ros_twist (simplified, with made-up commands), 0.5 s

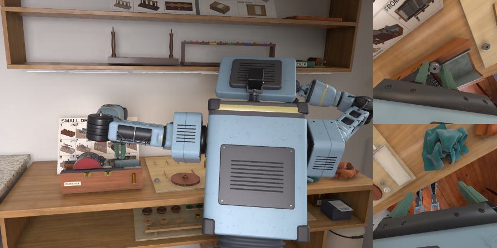R 381 -204 280, 0 0 -100, 0 -100 0, 110. L 311 602 128, 1 0 -100, -46 -89 0, 30. Base. Camera -1116 146 654, 97 9 -24, 10 -99 2

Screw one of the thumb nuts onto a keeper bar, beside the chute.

right_twist: {linear: {x: 0.000, y: 0.000, z: 0.000}, angular: {x: 0.00, y: 0.00, z: 0.00}}
right_gripper: {position: 0.110}
left_twist: {linear: {x: -0.001, y: 0.000, z: 0.000}, angular: {x: 0.00, y: 0.00, z: 0.01}}
left_gripper: {position: 0.019}
cmd_vel: {linear: {x: 0.000, y: 0.000}, angular: {z: 0.000}}
